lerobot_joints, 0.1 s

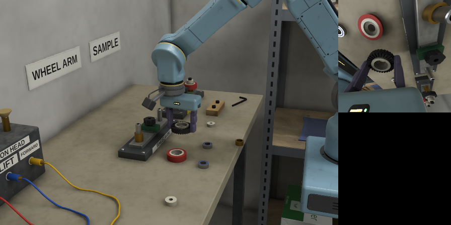R joints -38 33 -24 102 2 56 88, 530 182 920, 1 0 -100, 99 -12 1, 55. Torso joints 467. Camera 190 1119 1337, 33 -87 -36, -94 -34 -3
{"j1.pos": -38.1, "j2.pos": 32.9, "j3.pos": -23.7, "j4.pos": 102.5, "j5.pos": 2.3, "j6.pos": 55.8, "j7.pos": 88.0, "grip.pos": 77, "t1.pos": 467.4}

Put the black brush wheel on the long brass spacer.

{"j1.pos": -35.8, "j2.pos": 33.8, "j3.pos": -20.6, "j4.pos": 93.0, "j5.pos": -3.8, "j6.pos": 65.0, "j7.pos": 77.5, "grip.pos": 64, "t1.pos": 467.3}
